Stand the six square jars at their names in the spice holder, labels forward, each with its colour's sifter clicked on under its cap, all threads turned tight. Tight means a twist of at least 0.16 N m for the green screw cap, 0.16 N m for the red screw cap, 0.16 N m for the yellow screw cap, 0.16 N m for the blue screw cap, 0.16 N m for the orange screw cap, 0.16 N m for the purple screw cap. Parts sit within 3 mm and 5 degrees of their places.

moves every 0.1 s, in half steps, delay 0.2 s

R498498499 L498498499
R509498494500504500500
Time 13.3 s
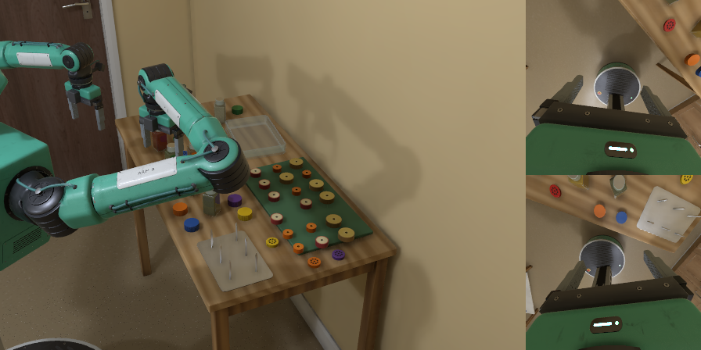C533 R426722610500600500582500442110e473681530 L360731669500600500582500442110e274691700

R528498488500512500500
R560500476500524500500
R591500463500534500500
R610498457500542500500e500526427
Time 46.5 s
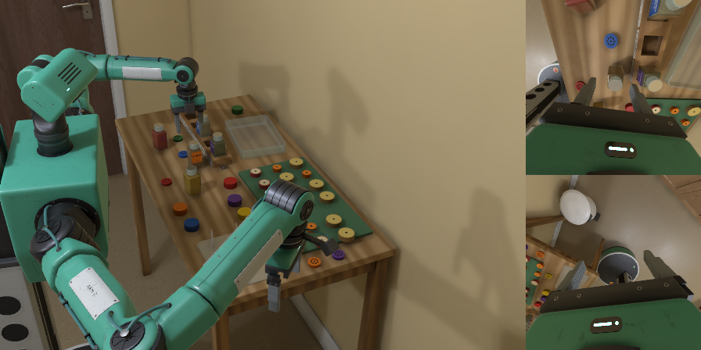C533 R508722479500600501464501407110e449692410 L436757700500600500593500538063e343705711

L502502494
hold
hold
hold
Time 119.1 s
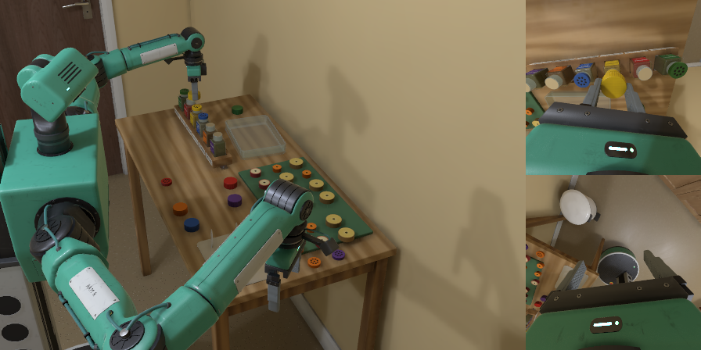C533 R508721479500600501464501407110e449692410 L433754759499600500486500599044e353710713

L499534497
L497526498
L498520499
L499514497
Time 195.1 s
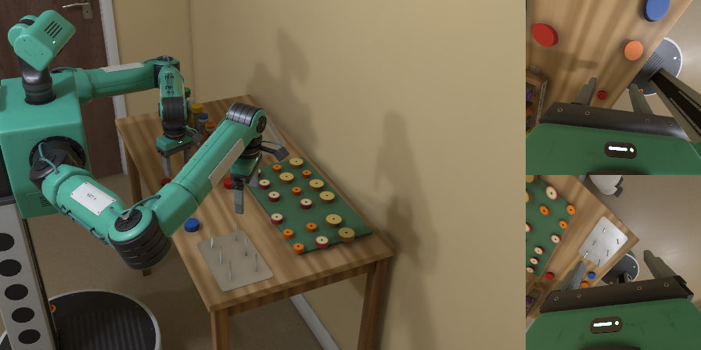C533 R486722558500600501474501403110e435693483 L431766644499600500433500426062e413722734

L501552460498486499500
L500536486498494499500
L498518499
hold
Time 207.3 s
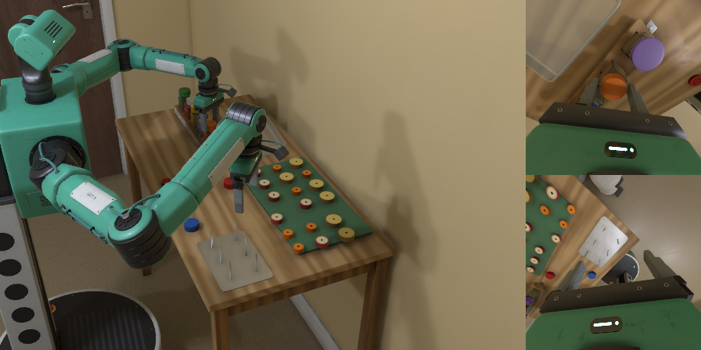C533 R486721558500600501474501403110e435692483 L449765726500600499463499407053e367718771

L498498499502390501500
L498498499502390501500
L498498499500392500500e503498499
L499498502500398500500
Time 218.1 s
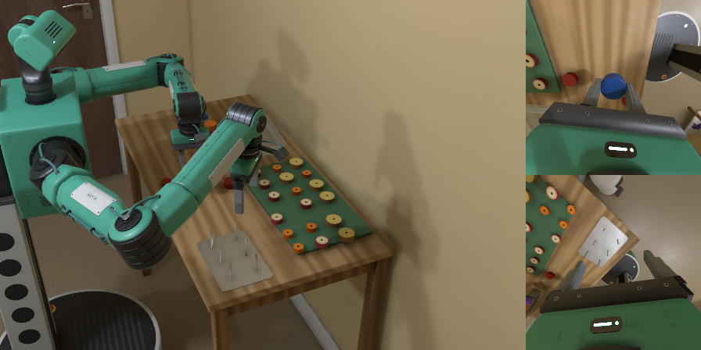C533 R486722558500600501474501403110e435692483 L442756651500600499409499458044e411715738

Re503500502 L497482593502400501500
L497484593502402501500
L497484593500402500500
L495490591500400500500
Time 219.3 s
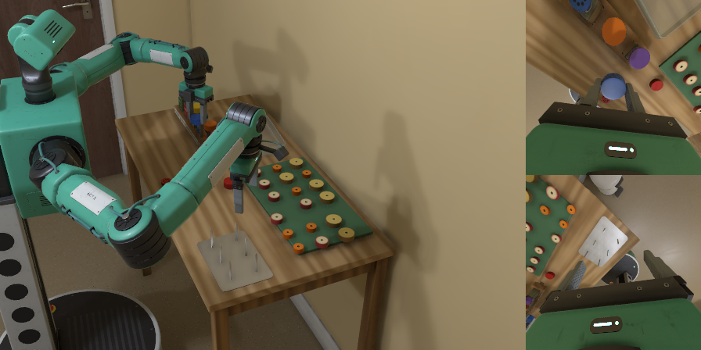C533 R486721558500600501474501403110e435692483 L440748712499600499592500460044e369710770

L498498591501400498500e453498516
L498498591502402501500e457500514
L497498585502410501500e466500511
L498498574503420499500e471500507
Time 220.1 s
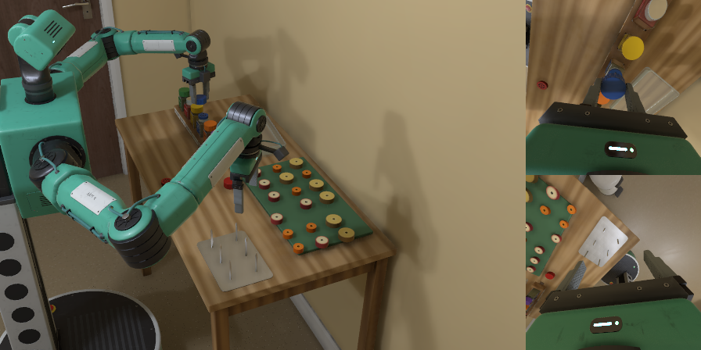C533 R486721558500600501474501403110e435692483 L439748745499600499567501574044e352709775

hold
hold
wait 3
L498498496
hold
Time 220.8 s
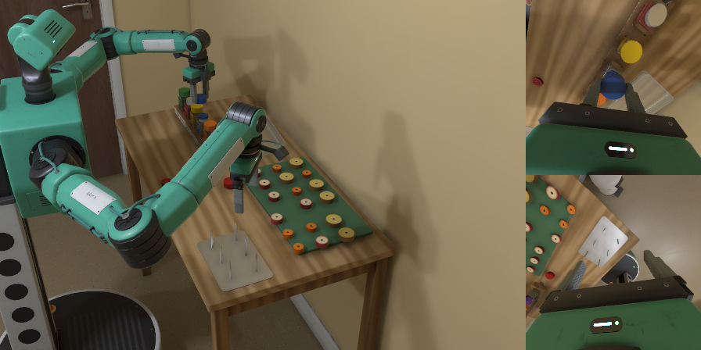C533 R486721558500600501474501403110e435692483 L439748745499600500567501574044e352709775

L498498499
hold
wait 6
L503514495
L510532490
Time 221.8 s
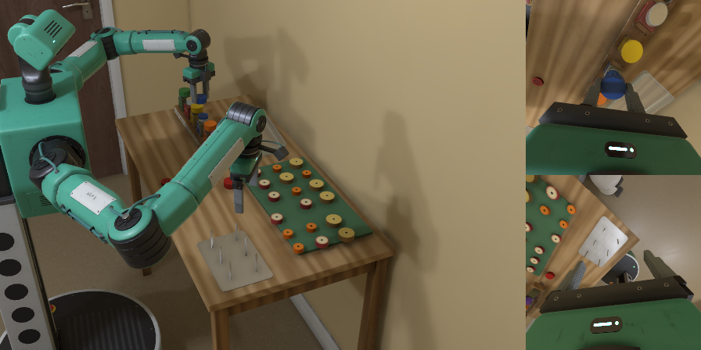C533 R486721558500600501474501403110e435692483 L439748745499600500567501574044e352709775

L507542490
L503544495
L499540497
L498534499
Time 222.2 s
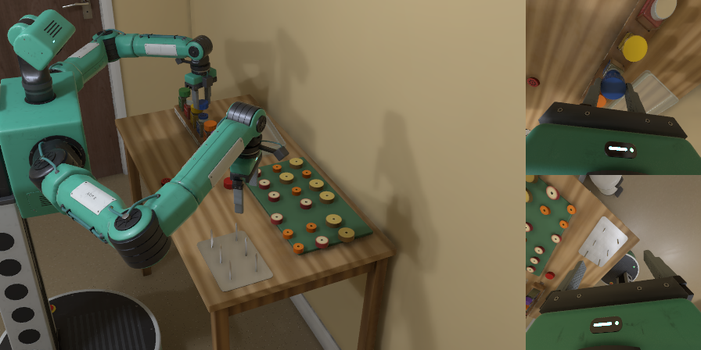C533 R486722558500600501474501403110e435692483 L440756744499600500567501574044e354712775

L498528499
L498522499
L498516499
L498508499500508500500
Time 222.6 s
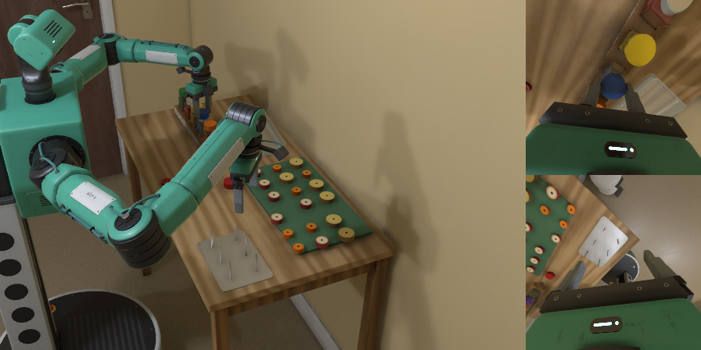C533 R486721558500600501474501403110e435692483 L441763743499600500567501574044e354715775

L497508501498546499500
L497508501498588499500e500500500
L497508501498606499500e500498500
L497508501498610499500e503496499
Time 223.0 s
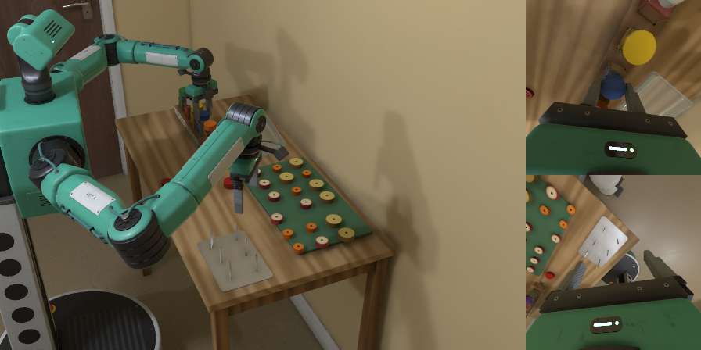C533 R486722558500600501474501403110e435692483 L441764743500600500583500556044e354715775

L497506501498610499500
L497506501500610500500
L496506499500610500500
L496506499497610501500
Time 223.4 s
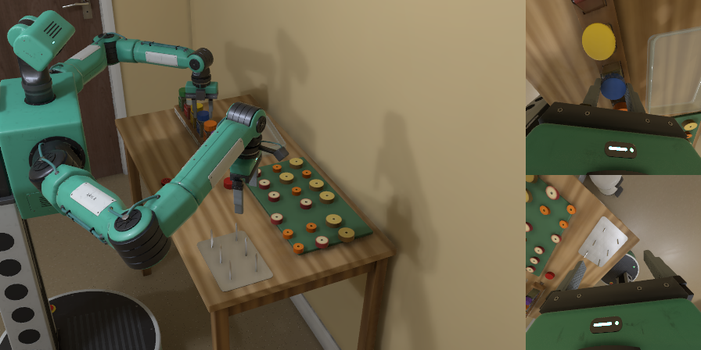C533 R486722558500600501474501403110e435693483 L441764743500600500597500477044e354714775

L497506501497610501500e503496499
L496506499499610502500
L496506499500610500500
L496506499500612500500
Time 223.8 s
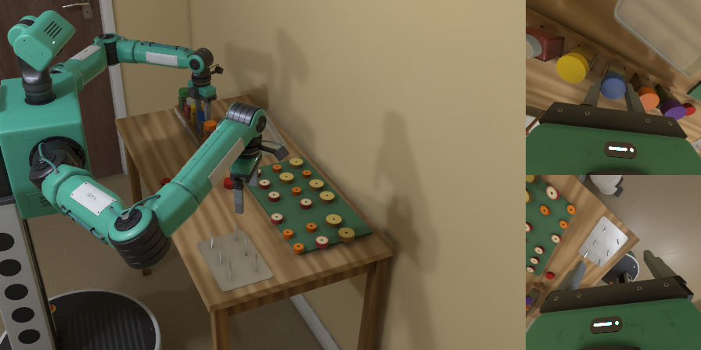C533 R486721558500600501474501403110e435693483 L441764743500600500548500412044e354714775

L494506501499612502500
L496506502499610502500e503498499
L496504502499610502500
L494504501499610502500
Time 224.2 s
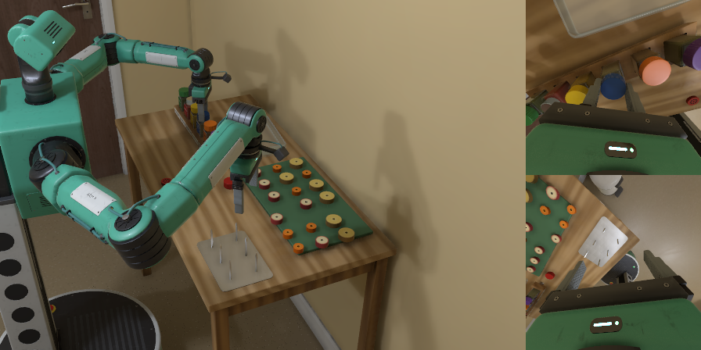C533 R486721558500600501474501403110e435693483 L441764743500600500467500406044e354714775

L494504501499610502500
L494504501499610502500e503498499
L496504502499610502500
L497504501499610502500
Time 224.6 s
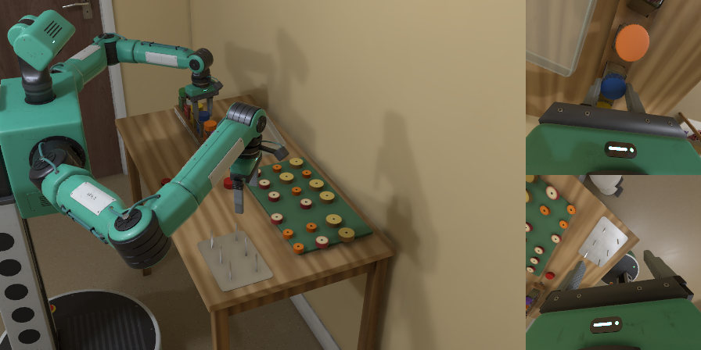C533 R486721558500600501474501403110e435693483 L441764743500600500404500471044e353714775

L496504499500612500500
L494504501500610500500e503494499
L496504502499610502500
L496504502499610502500
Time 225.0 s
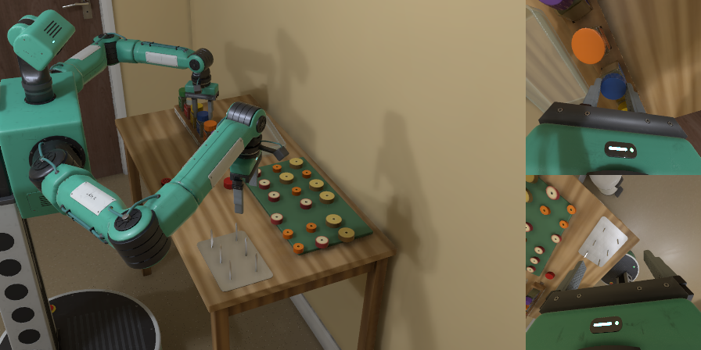C533 R486721558500600501474501403110e435693483 L441765743500600500409500542044e353713775

L497504501500610500500
L497502501500608500500
L497502501500596500500e503498499
L497502501500578500500
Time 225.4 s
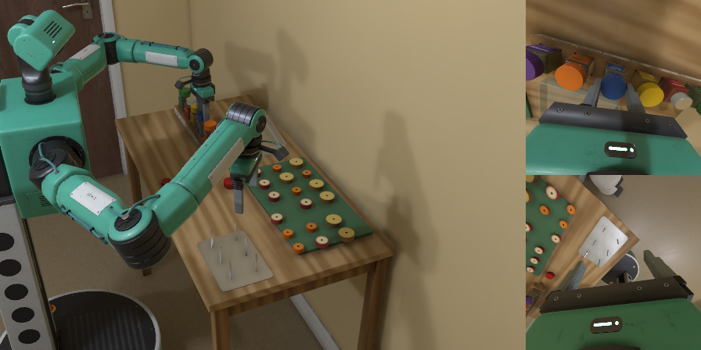C533 R486721558500600501474501403110e435693483 L441765743500600500470500595044e353714775

L497502501500546500500
hold
hold
hold
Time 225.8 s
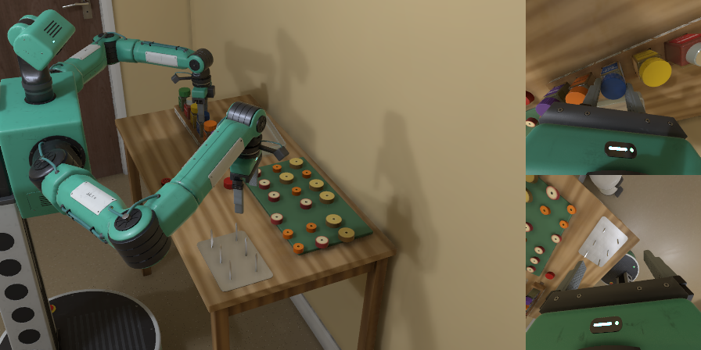C533 R486721558500600501474501403110e435692483 L441765743500600500516500599044e353713775

L497502501500498500510
L497502501500488500500
L497502501500452500500
L497498501500412500500
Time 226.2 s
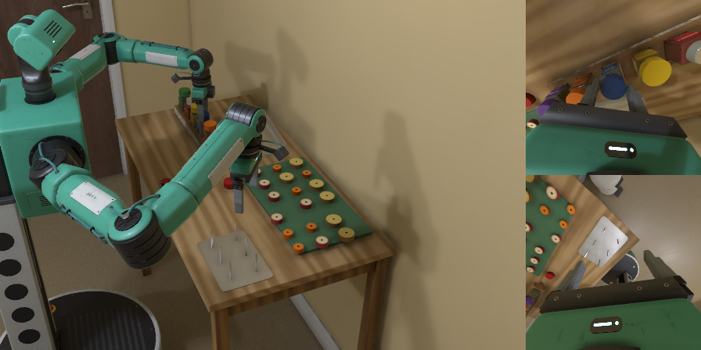C533 R486721558500600501474501403110e435693483 L441765743500600500512500599054e353713775

L497496501502394501500e506496499
L498496499502392501500
L498498499500392500500
L497500501500392500500
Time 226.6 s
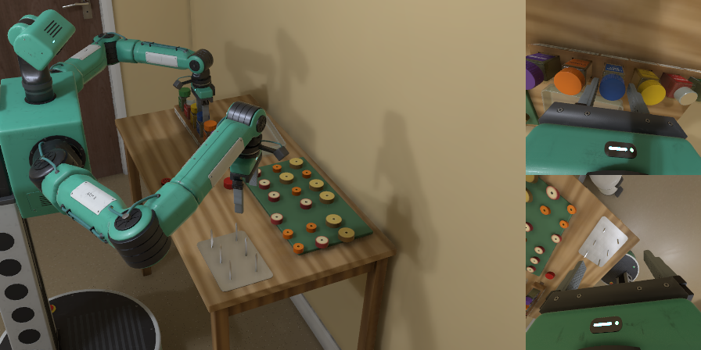C533 R486721558500600501474501403110e435692483 L441765743499600500442499581054e354713775

L497498501500390500500e503498499
L498498499500390500500
L498498499502392501500
L498498499502392501500
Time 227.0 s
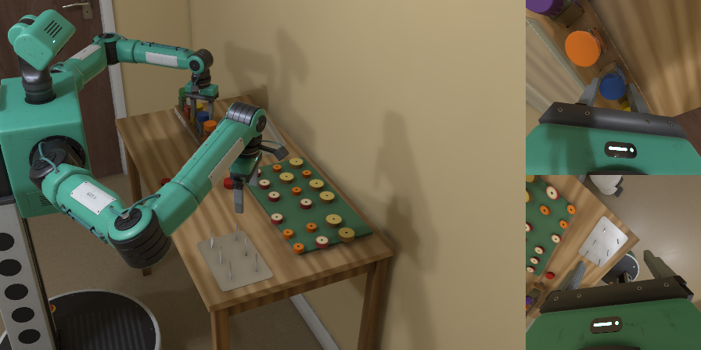C533 R486721558500600501474501403110e435693483 L441765743499600500400499501054e353714775

L498498499500392500500e503498499
L497500501500390500500
L497498501500390500500
L498498499500392500500e503500499
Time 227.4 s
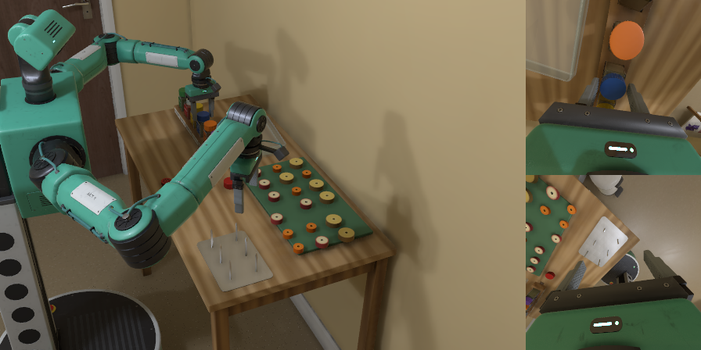C533 R486721558500600501474501403110e435692483 L441765743499600500425499434054e353714775

L498498499500392500500
L498498499502392501500
L497500501502390501500
L499500502500390500500e503500499
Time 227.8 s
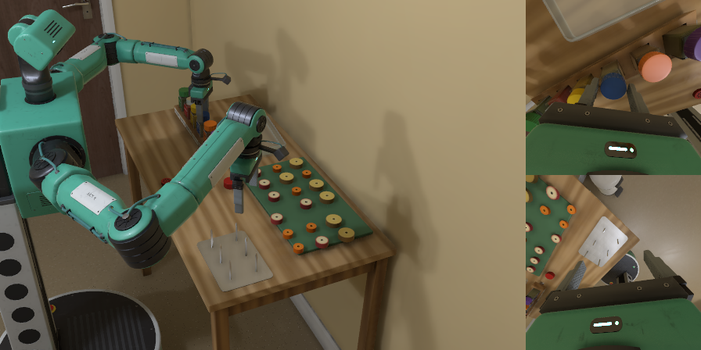C533 R486721558500600501474501403110e435693483 L441765743499600500498500400054e354714775

L498498499500392500500
L498498499500392500500
L498500499500396500500e503500499
L497498501500408500478
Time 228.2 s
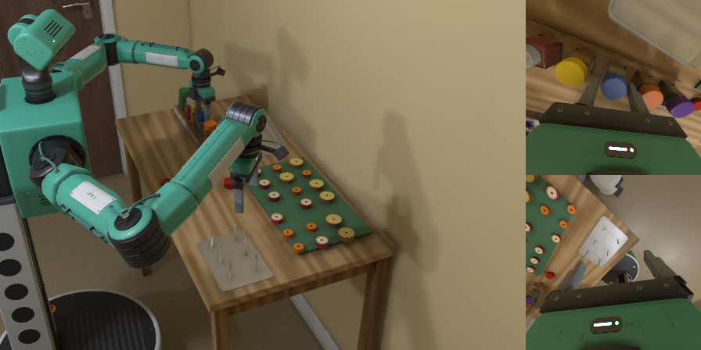C533 R486721558500600501474501403110e435692483 L441765743499600500573500432054e354715775

L497496501500442500500
L498498499500484500500
L498498499500540500500
L497498501500586500500
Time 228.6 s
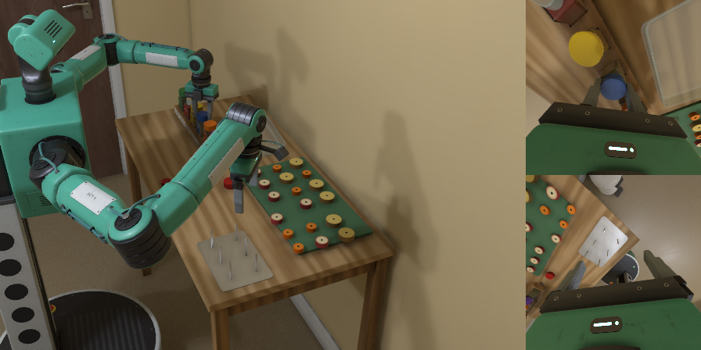C533 R486721558500600501474501403110e435692483 L441765743499600499595500469044e354714775

L497498501500604500500e506496499
L497498501498610499500
L498498499498610499500
L497498498500610500500e503498499
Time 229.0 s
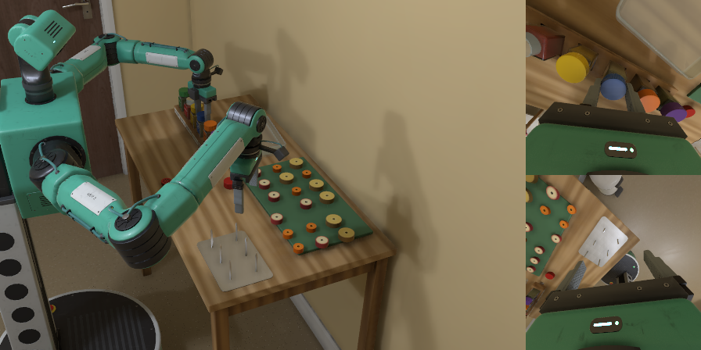C533 R486721558500600501474501403110e435693483 L441765743500600499541500409044e353714775

L497498498500608500500
L497498498499608502500
L497498498499608502500
L497498498499610502500e506498499
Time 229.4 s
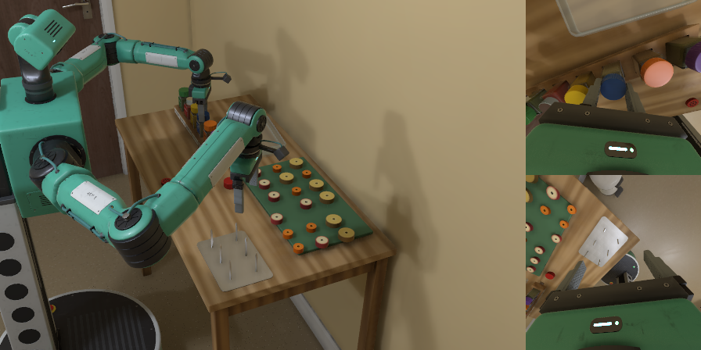C533 R486721558500600501474501403110e435692483 L441765743500600500460500408044e353714775

L497498498499610502500
L497498498499608502500
L496498499499610502500e506494499
L496496499499610502500
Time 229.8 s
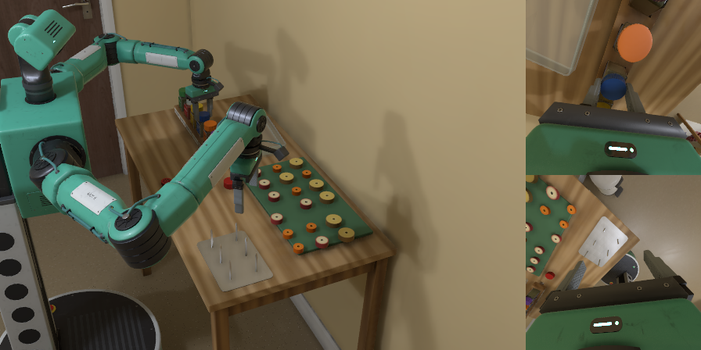C533 R486721558500600501474501403110e435693483 L441765743500600500409500459044e354714775

L496496499499608502500
L494498498499608502500
L494498498499608502500
L496498499501610503500e508494498
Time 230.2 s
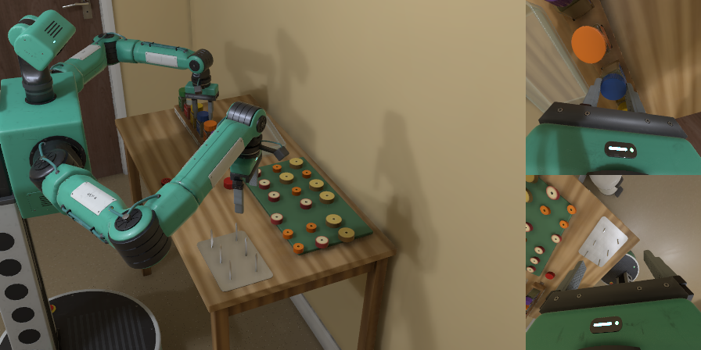C533 R486721558500600501474501403110e435693483 L441765743501600500408501540044e353714775

L496498499501610503500
L494498501501602503500
L494498501502564501500
L497498501500526500500
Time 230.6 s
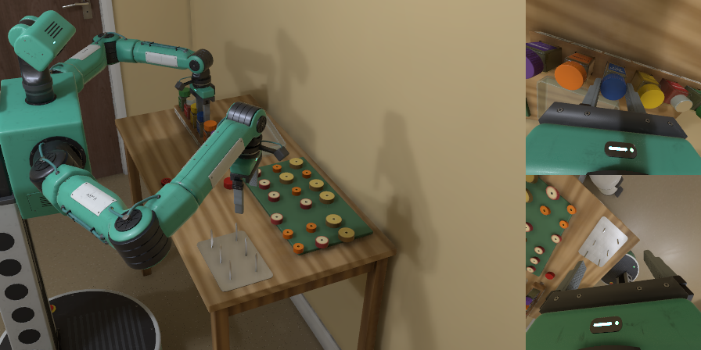C533 R486721558500600501474501403110e435693483 L441765743500600500464500593045e353713775

hold
hold
L497498501500506500515
hold
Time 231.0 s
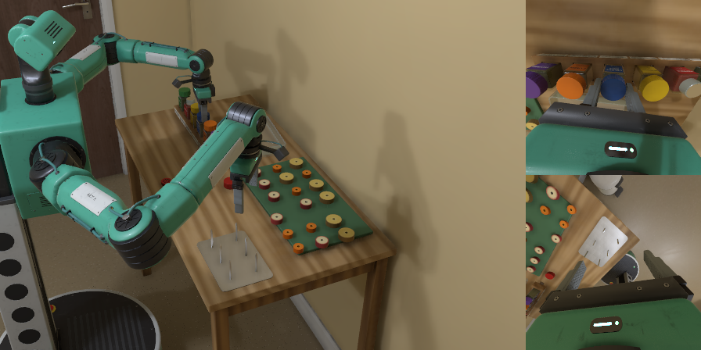C533 R486721558500600501474501403110e435693483 L441765743500600500472500596043e353714775

hold
hold
hold
hold
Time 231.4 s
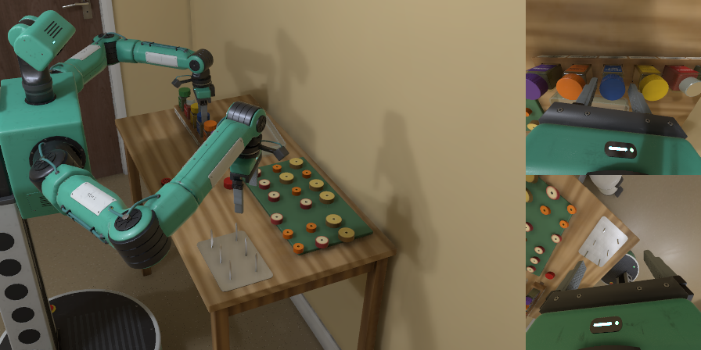C533 R486721558500600501474501403110e435693483 L441765743499600500474500597058e353714775

L498476499
L494454491500500500497
L481450453
L465456413e514482497
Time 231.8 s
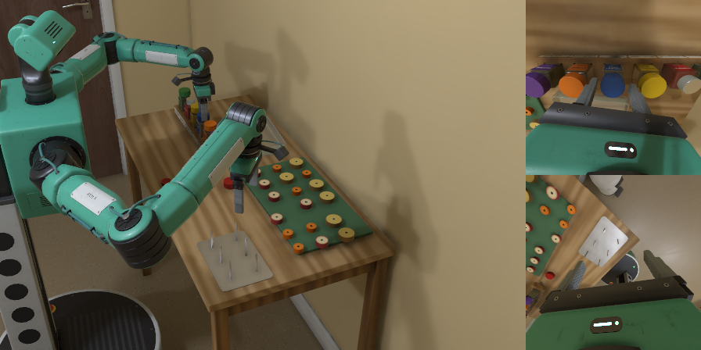C533 R486721558500600501474501403110e435693483 L440760743499600500475500597057e354712775

L456474387
L453492378
L450502375
L450506375
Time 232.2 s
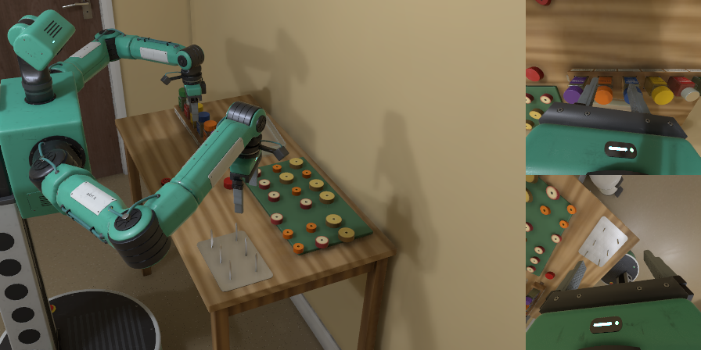C533 R486721558500600501474501403110e435693483 L431755716500600500475500597055e358710774

L452514377e564502478
L452524379
L453542385497498501500
L458562396
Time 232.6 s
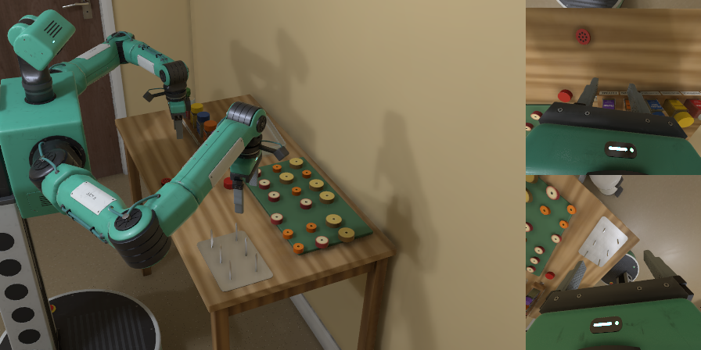C533 R486721558500600501474501403110e435692483 L423758692500600501475499597055e372711769

L468578420
L478584448
L487566474
L493542493e503518495
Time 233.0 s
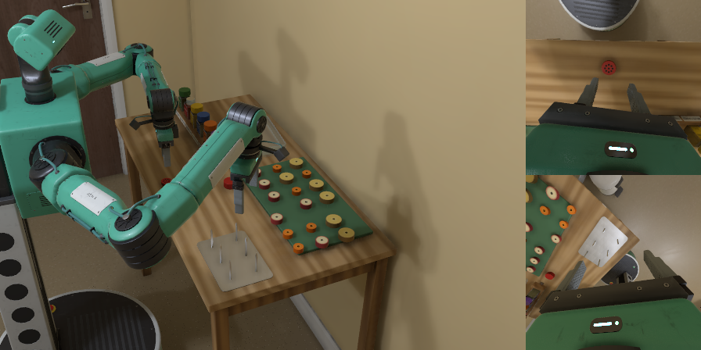C533 R486722558500600501474501403110e435692483 L416775674499600500474500597055e385721761

L497520501e501506496
hold
hold
hold
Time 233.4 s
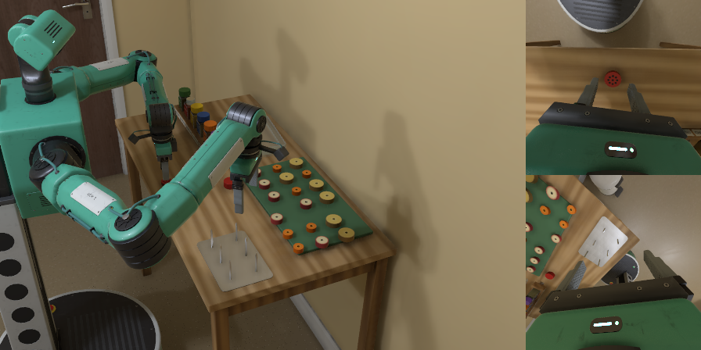C533 R486722558500600501474501403110e435693483 L416781673499600500474500597055e385724761

L497498501
L497502501
L500516500500502500500
L502530501
L499534502500502500500
L497530501
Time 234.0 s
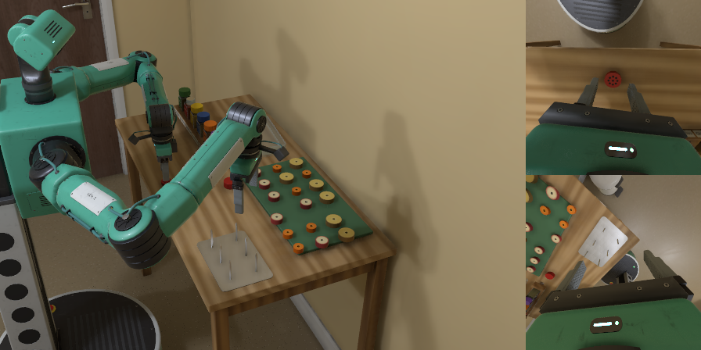C533 R486721558500600501474501403110e435693483 L416783673499600500475500597055e385726760

L497518501
L499508502
hold
hold
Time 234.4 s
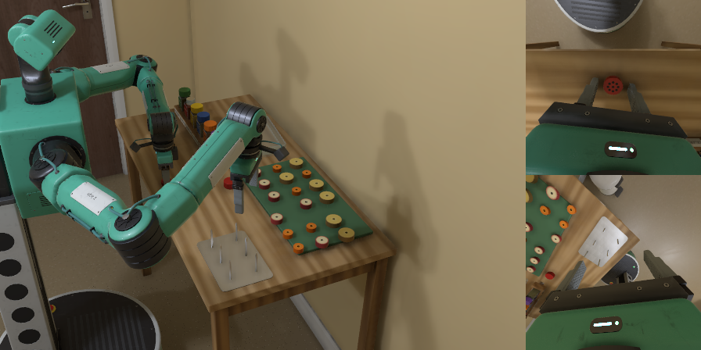C533 R486722558500600501474501403110e435693483 L416789673499600500475500597055e385729760

L497498501500500500468
hold
hold
hold
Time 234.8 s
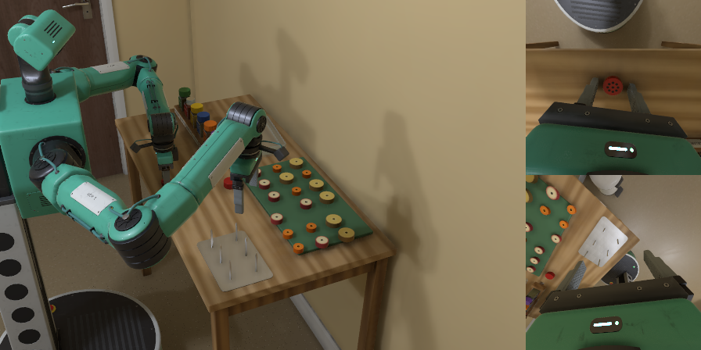C533 R486722558500600501474501403110e435693483 L416789673499600500475500597041e385729760

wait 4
L499500502
hold
hold
L498480503
L499456509500494500500
L501426523501480498500
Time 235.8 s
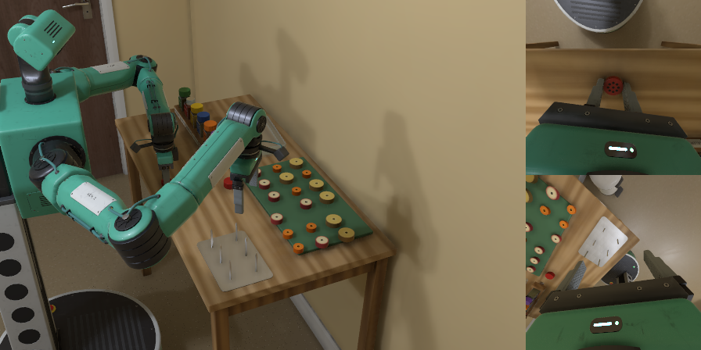C533 R486722558500600501474501403110e435693483 L416789673499600500475500597035e384728760

L504406539501464498500
L507404563500442500500
L510416584499424502500e429448539
L511432597502414501500
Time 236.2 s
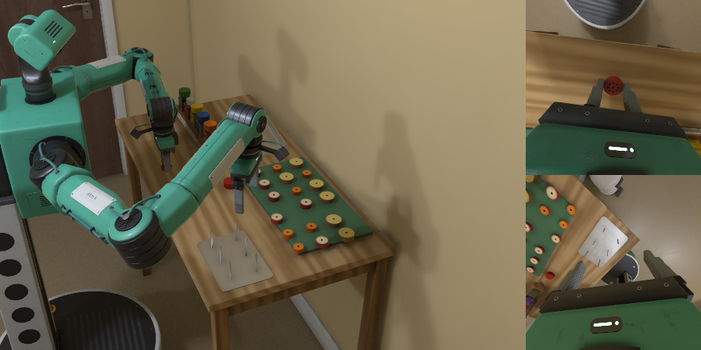C533 R486722558500600501474501403110e435693483 L417769682500600500449500586035e377718766

L511446600502410501500
L514458600502408501500
L511468600502408501500
L511474600503408499500
